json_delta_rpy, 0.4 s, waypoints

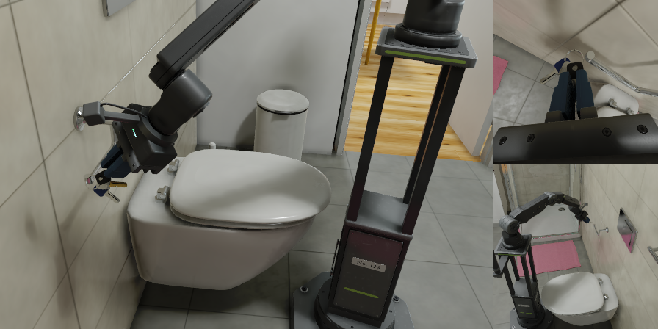R 450 495 295, 66 14 -74, 68 -53 50, 7. Camera 69 1002 668, 26 -82 -51, -94 -33 5

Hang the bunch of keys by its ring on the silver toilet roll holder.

{"arm": {"position": {"x": 8.7, "y": -5.6, "z": 1.7}, "rotation": {"roll": 0.3, "pitch": 0.4, "yaw": 0.5}, "grip": 0.00}}
